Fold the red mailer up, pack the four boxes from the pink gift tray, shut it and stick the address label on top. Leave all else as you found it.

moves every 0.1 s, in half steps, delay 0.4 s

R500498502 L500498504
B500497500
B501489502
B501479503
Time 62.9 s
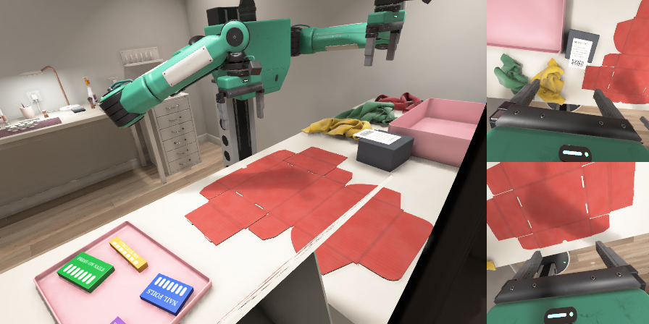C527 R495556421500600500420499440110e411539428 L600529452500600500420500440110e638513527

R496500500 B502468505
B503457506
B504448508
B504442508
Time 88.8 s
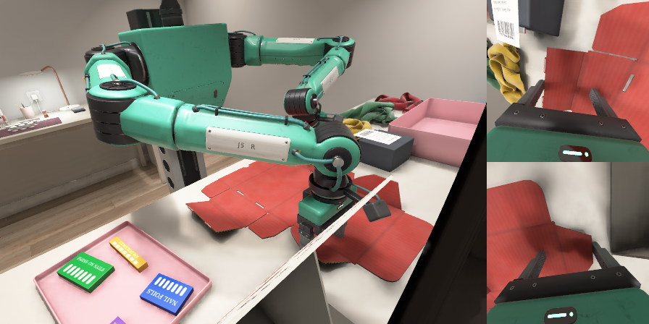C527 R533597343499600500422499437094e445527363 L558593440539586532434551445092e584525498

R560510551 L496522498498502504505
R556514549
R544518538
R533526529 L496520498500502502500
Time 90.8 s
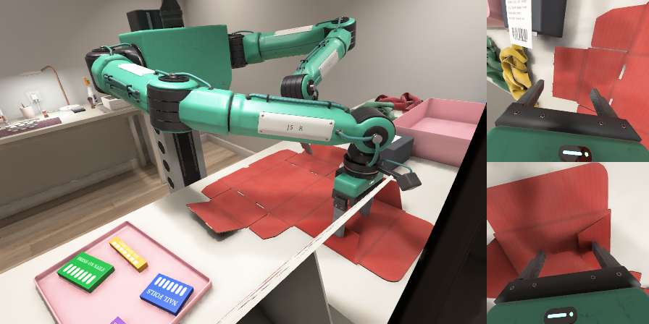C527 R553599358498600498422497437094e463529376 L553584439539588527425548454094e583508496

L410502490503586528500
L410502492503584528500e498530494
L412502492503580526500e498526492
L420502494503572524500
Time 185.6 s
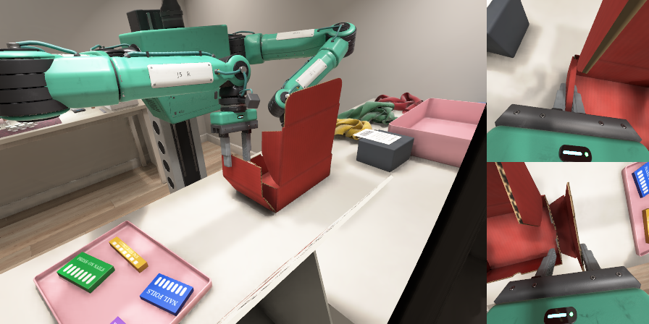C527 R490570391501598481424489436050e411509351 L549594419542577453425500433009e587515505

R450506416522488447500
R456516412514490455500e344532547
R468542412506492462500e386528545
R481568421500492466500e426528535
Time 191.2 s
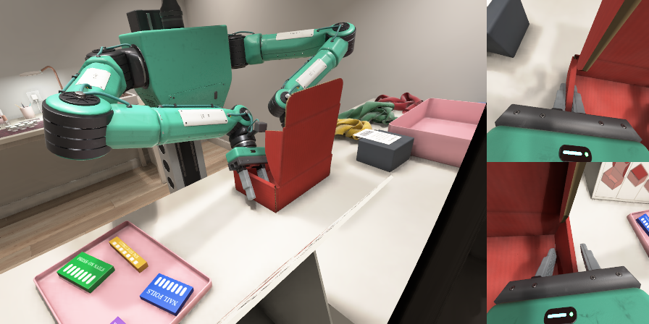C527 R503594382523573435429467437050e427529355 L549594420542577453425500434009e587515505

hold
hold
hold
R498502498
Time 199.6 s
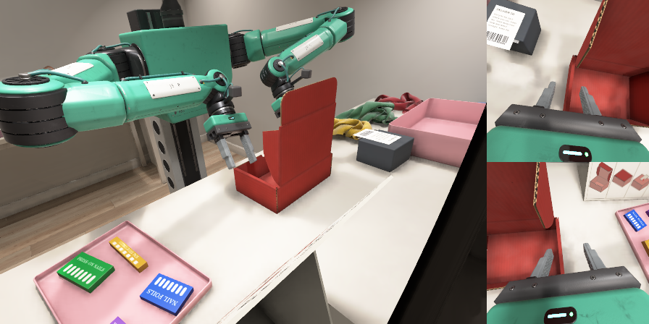C527 R489571385531579448430482431062e400519350 L544570432534584457425496434049e589499523

R403502436514486507500e341490563 L550448552522506545500e494512544
R401504434516486507500 L517478521509504518500e497500512
R399504433516484505500 L500496504
R399502435514484505500
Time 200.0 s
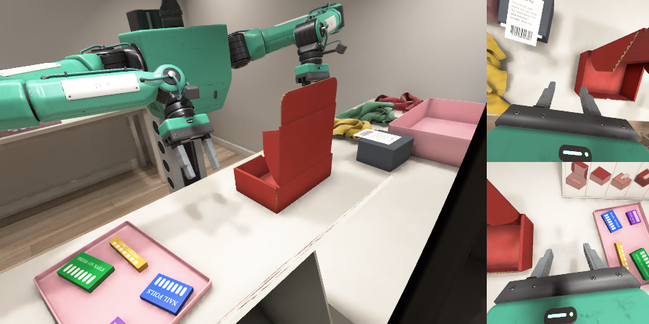C527 R468568371533584457437486424062e362517357 L557554447495597476426480436049e587498551

R403500440514486505500
R410502444512488507500
R416504446510488504500 L502502502
R422510451508490504500
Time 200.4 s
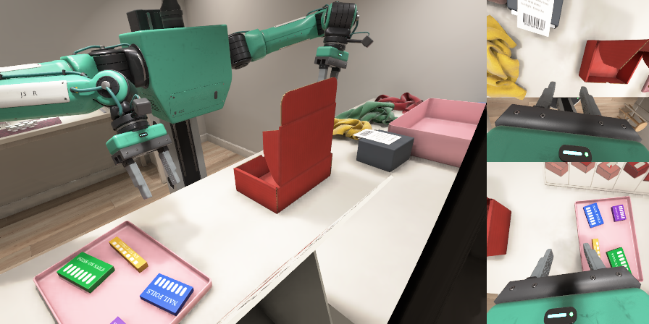C527 R448569357534589470446493416062e333517373 L561549451481597483428474436049e587498553

R426528453508492504500
R432546457506494504500
R436562459504494502500
R444566463504496502500e489504514
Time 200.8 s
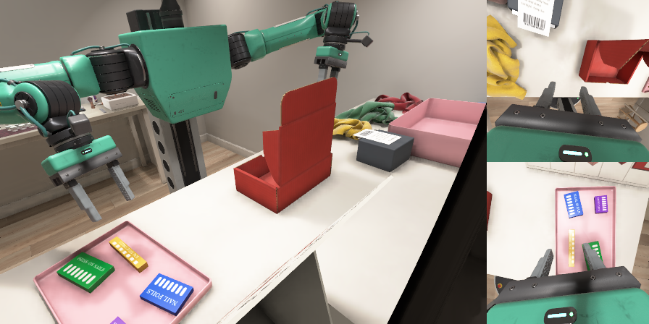C527 R429569345534592481454498411062e321517385 L561549452481597483428474436049e587498553

R461546478502498502500e496508506 Le502504498
R484518493
hold
hold
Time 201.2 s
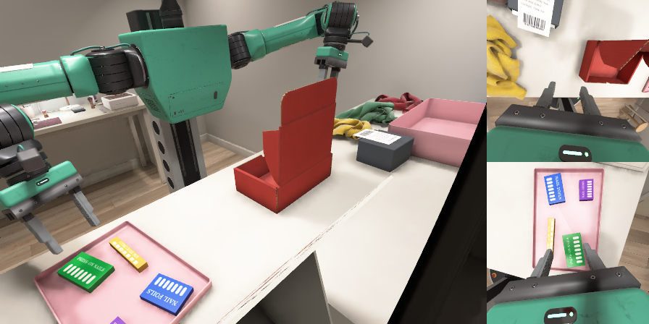C527 R415580335533594486459501409062e318517389 L561549451481597483428474436049e587499553

hold
hold
hold
L500498504
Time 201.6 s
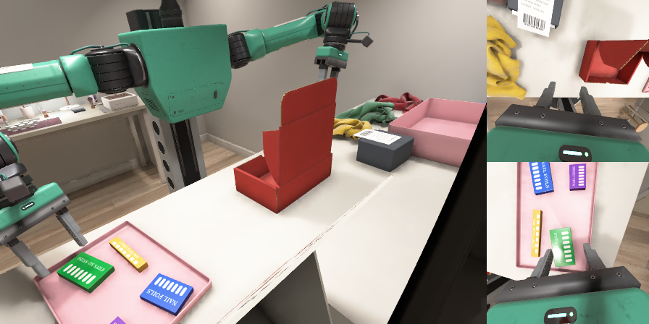C527 R412584333532594487459502409062e317518390 L561549451481597483428474436049e587499552

hold
L500498504
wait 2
R505518516500502500511
R509540528498506502500
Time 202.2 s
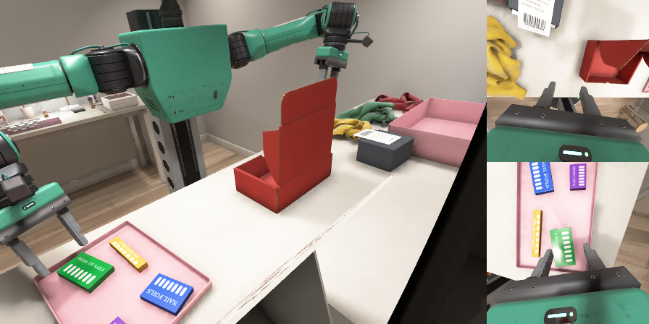C527 R412584333532594487459501409062e317518390 L561549452481597483428474436049e587499553

R511554523
R514552509
R512542499
R508528498
R504512500
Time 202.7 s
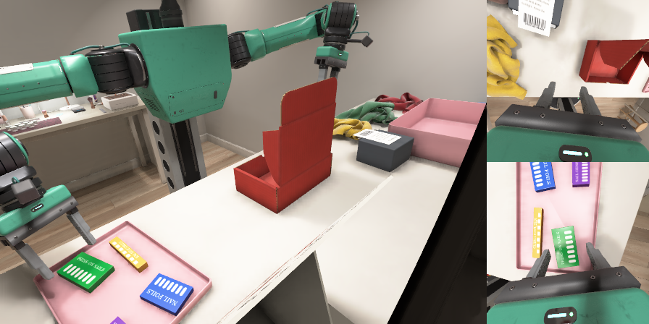C527 R413590336531594486457501410073e318518389 L561549452481597483428474436049e587499553

hold
hold
hold
R500498502500500500460
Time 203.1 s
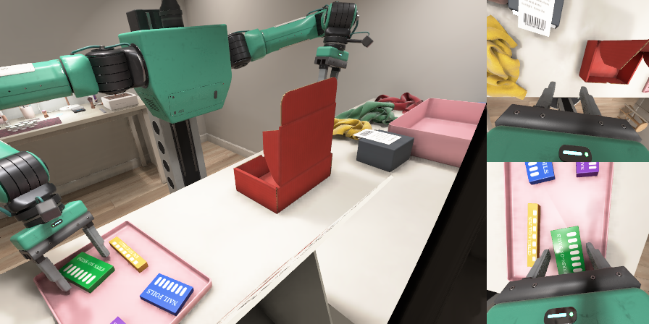C527 R416598336531594486457501410073e321518386 L561549452481597483428474436049e587499553

R500498500500500500460
R500498500500500500460
R500498502500500500490
R500498502500500500490
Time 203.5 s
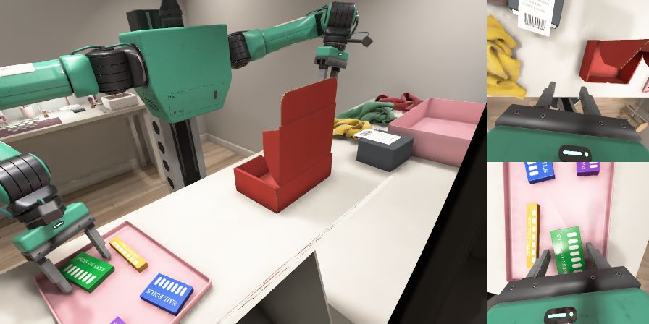C527 R416598336531594486457501410060e321518386 L561549452481597483428474436049e587499553

R500498502498500500490
hold
R500498502500500500500
hold
hold
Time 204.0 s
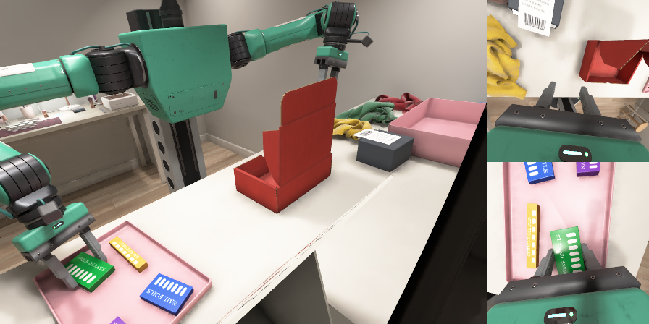C527 R416598336531594485457500410053e321518385 L561549452481597483428474436049e587499553

hold
R482456509
R467414517
R477402521
R503412522500502500500
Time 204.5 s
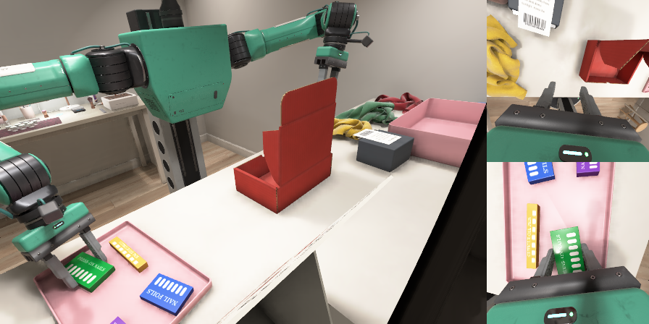C527 R416598336531594486457500410053e321518385 L561549452481597483428474436049e587499553

R541420534500504500500
R572428551500508500500
R589444566500510500500
R593462570500512500500
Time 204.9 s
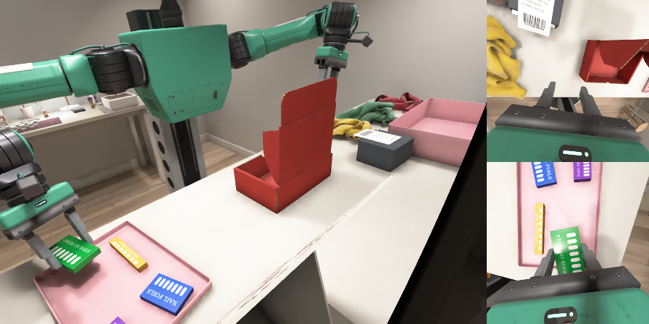C527 R412583339531594485456500410053e315517393 L561549452481597483428474436049e587499553

R593480570500512500500
R591492568500512498500
R589498568500514498500
R589500570500516498500e600490422 Le500502498
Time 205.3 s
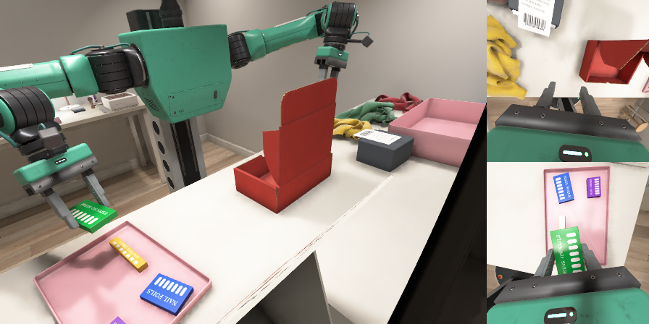C527 R426570350530594483451500413053e322517383 L561549452481597483428474436049e587499553

R591498570500518500500
R593496570500518500500
R593498570500516498500
R591500570500514498500
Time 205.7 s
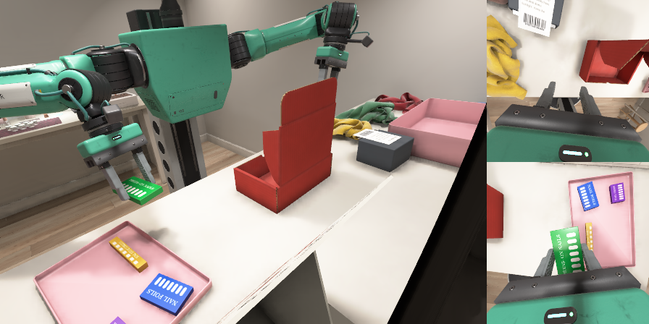C527 R445568364528594480442500418053e340516368 L561549452481597483428474436049e587499553

R589500570500514498500e652490459
R589500570500512500500
R589502570500510500500
R591506570
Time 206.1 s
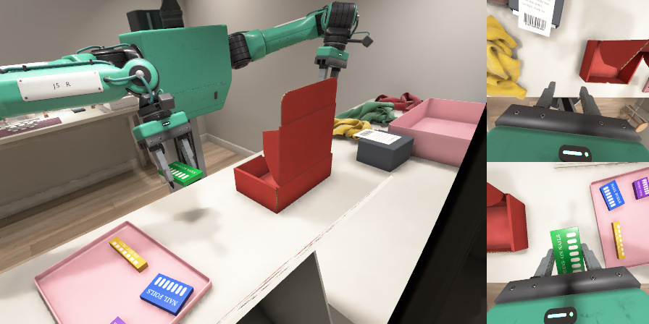C527 R464568378526594477433500426053e369515354 L561549452481597483428474436049e587499553

R595506570500504498500e648502509
R601504571e647498521
R607504569e645502532
R609506565e634510540
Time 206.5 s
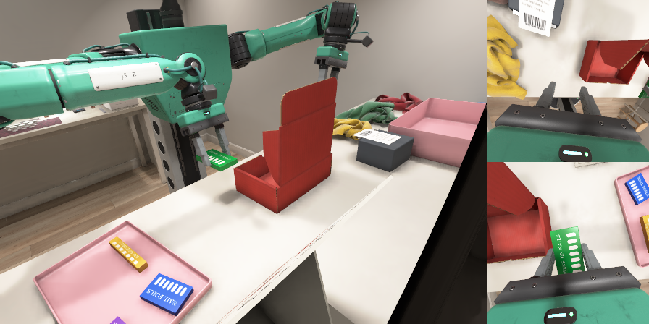C527 R483569393523594475427500432053e402514350 L561549452481597483428474436049e587499553

R604508557e616508543
R594510544
R579520526
R564534507
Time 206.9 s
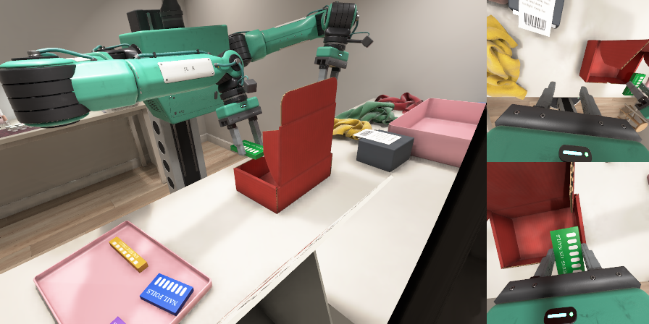C527 R505571407522594474426500433053e432514356 L561549452481597483428474436049e587499553

R542560494
R525582489
R510586490e506544506
R502580494
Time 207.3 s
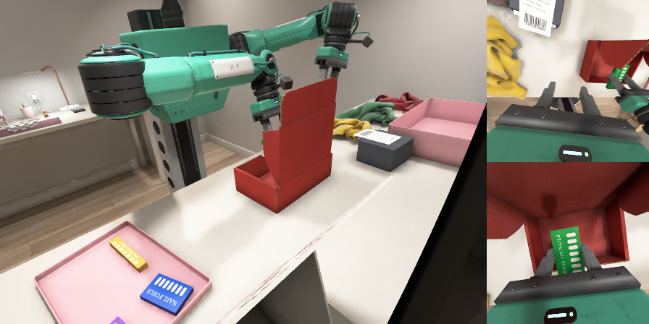C527 R525574415523594475426500433053e448517364 L561549452481597483428474436049e587499553

R496560498
R496538498
R496516498
hold
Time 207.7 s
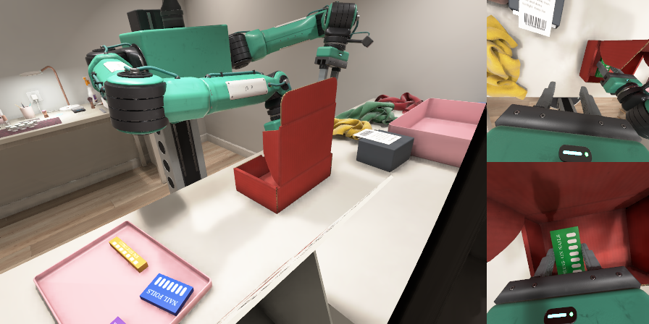C527 R530591414523594475426500433053e450526366 L561549452481597483428474436049e587499553

hold
hold
hold
hold
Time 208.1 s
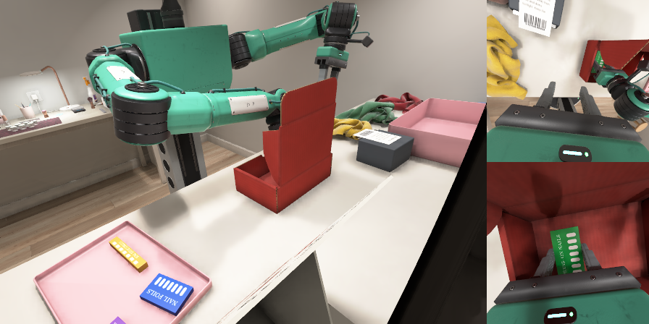C527 R530598413523594475426500433053e450530366 L561549452481597483428474436049e587499553

R496496500
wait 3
R498498500500500500514
R498498500500500500511
hold
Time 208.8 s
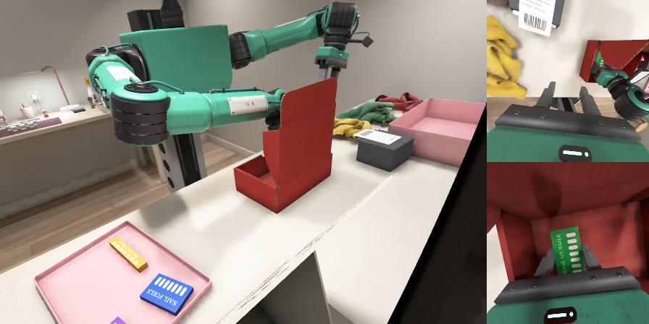C527 R530598413523594475426500433053e450530366 L561549452481597483428474436049e587499553

hold
R494480504
R487450511
R479422517e500458496
R471412523e494450492
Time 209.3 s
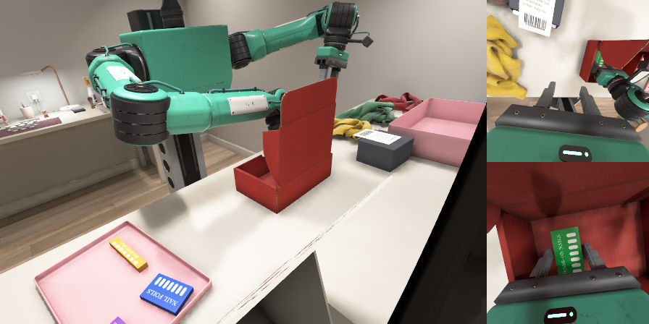C527 R530598413523594475426500433064e450530366 L561549452481597483428474436049e587499553

R457414518e486452489
R438422505 Le500496498
R425440485
R422462463
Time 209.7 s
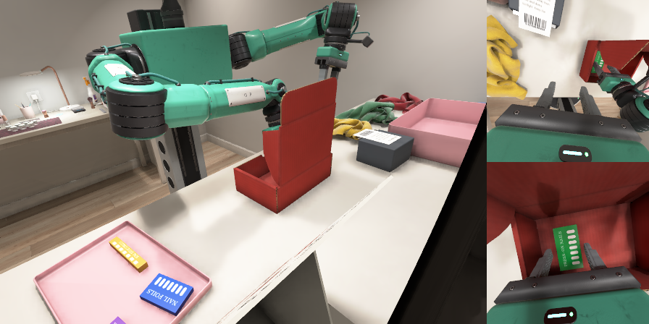C527 R527587416523594475426500433064e449522365 L561550452481597483428474436049e587499553

R416482446
R409488434
R403492430
R401492430e363494470
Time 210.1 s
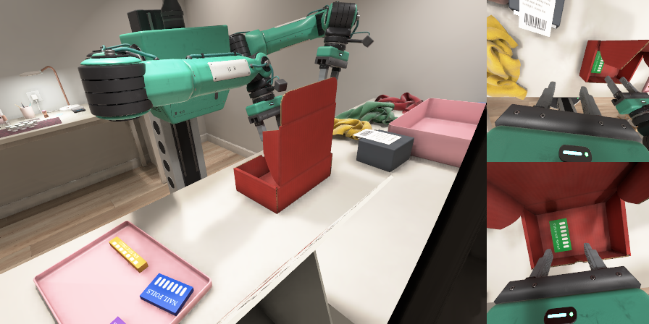C527 R514572416524594475426500433064e438515359 L561549452481597483428474436049e587498553

R409492428500498500500e363490482
R423492423500496500500
R440494413500494502500
R456492402500490502500
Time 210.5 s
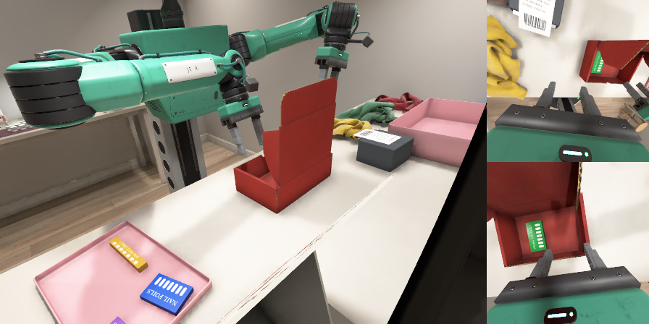C527 R496570402524594475426501433064e412514351 L561549452481597483428474436049e587498553

R461494396500486502500
R457498394500482500500e397504519
R455498396500480500500e403502522
R453498394498480500500e417502524 Le500498496
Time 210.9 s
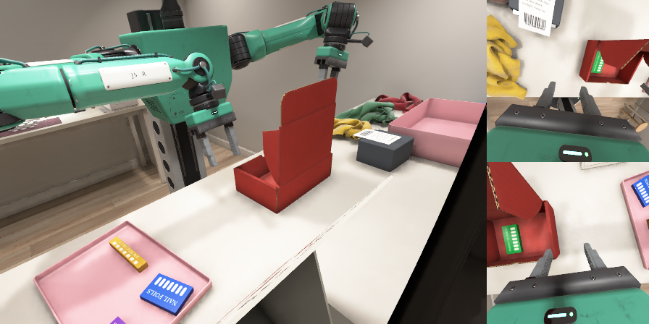C527 R481569385524594476429501430064e386514351 L561549452481597483428474436049e587499553

R454500398498480500500e433506523
R456500400500480500500e443506522 Le500506496
R460498406500482500500
R462502416500486500500
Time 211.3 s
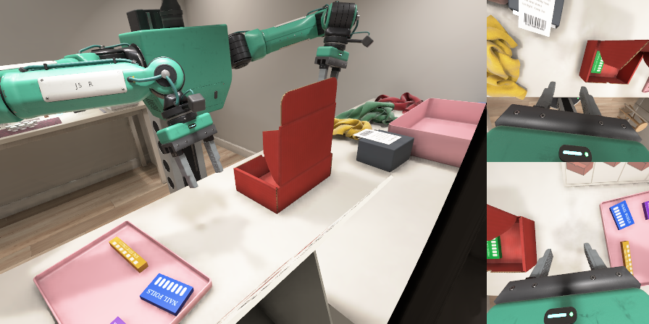C527 R473568362527594480439501421064e365514355 L561549452481597483428474436049e587498553

R465512426498488500500
R467532432498490500500
R473554439500492500500
R474572445500494500500
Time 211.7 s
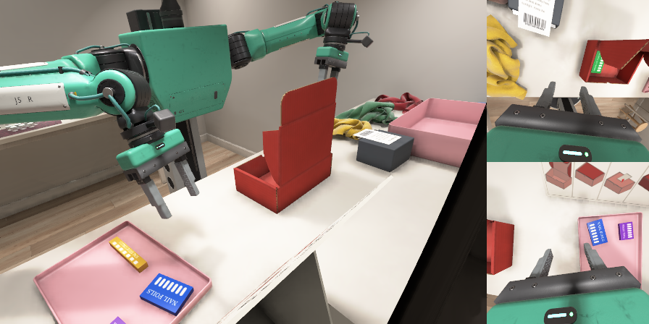C527 R464569342530594484450501413064e355516359 L561549452481597483428474436049e587498553

R482564461
R489532481
hold
hold
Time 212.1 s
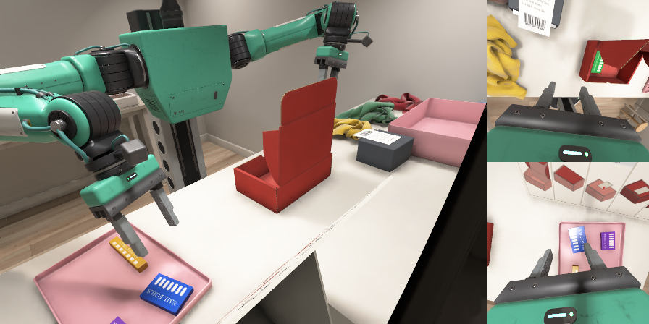C527 R458577327531594486456501410064e352519361 L561549452481597483428474436049e587498553

R500498502
hold
R500500502
R502498504
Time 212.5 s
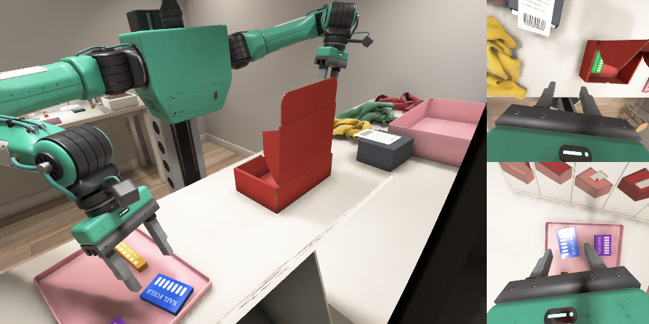C527 R456583323532594486457501410064e352520361 L561549452481597483428474436049e587498553

R502498504
hold
hold
R504522500498498502504e514498493
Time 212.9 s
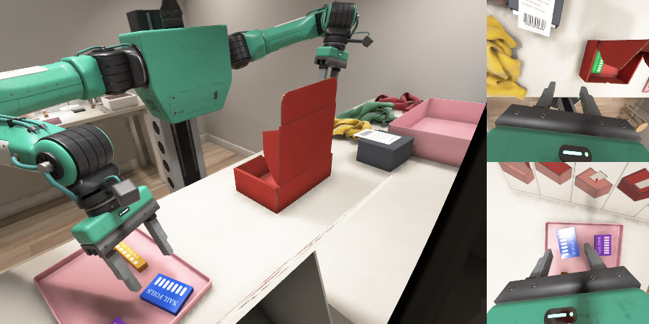C527 R457584323531594486457501410064e352520361 L561549452481597483428474436049e587498553

R510546498
R516558497
R516556497
R512540497
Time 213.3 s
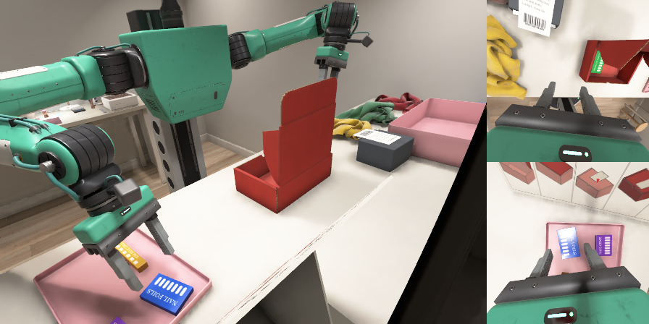C527 R457584323531594486457501410064e353520360 L561549452481597483428474436049e587498553

R508526498
hold
R500502502
hold
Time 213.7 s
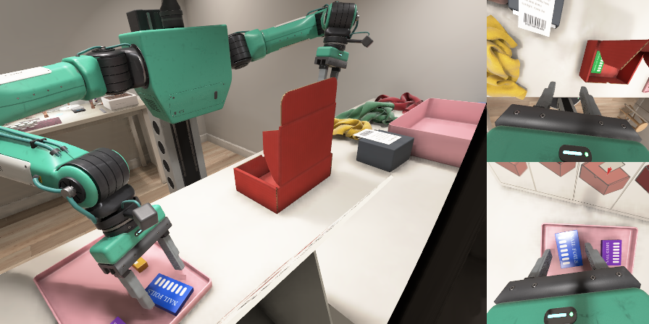C527 R460596322531594486458500409068e358523358 L561549452481597483428474436049e587498553

hold
R498500502500500500460
R498500502500500500460
R498500502498500502460
R500500500498500502490
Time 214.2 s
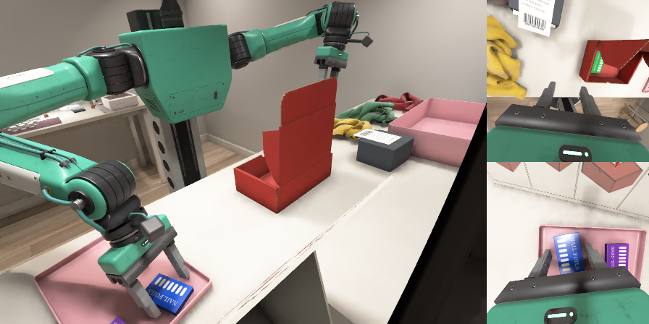C527 R461598322531594485458500409067e358524358 L561549452481597483428474436049e587498553

R500500500500500500490
R500500500500500500490
hold
hold
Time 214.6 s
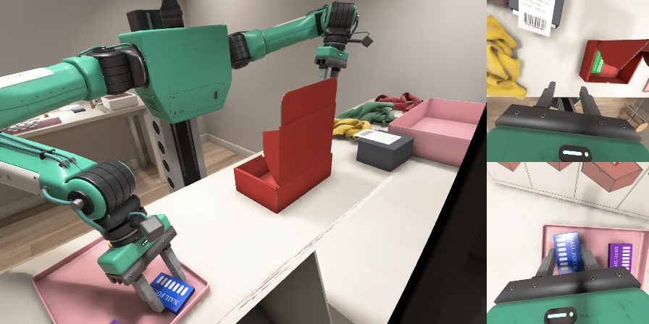C527 R461598322530594485458499409048e358524358 L561549452481597483428474436049e587498553

hold
hold
R484458505500500500500
R471418511
